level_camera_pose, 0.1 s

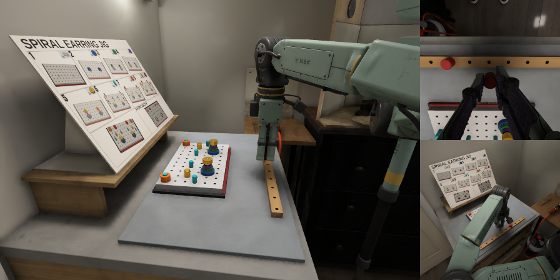R 145 262 554, 0 100 0, -14 0 -99, 19. Base. Camera 345, 0 38 92, 100 1 0
R536566389500600500486500401019 B500500500

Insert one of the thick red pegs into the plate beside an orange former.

R525560388500600500486500401000
